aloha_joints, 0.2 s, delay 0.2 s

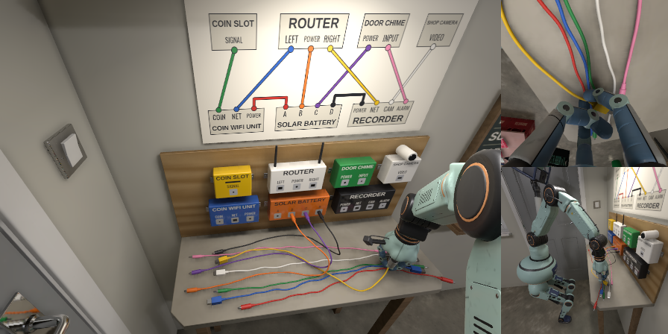R joints 32 31 99 9 38 9, 420 -281 776, 3 -4 -100, 68 -73 5, 13, tips 0 27 100, 6 3 144, -8 4 145. Torso joints 159. Base. Head -8 34. Camera 69 198 1428, 82 -11 -56, -13 -99 0
[0.558, 0.541, 1.728, 0.148, 0.663, 0.156, 0.09, 0.000, 0.027, 0.100, 0.006, 0.003, 0.144, -0.008, 0.004, 0.145, 0.159, 0.000, 0.000, 0.000, -0.132, 0.595]

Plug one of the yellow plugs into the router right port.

[0.559, 0.533, 1.727, 0.147, 0.671, 0.156, 0.13, 0.000, 0.028, 0.100, -0.013, 0.002, 0.133, 0.012, 0.002, 0.134, 0.159, 0.000, 0.000, 0.000, -0.131, 0.597]
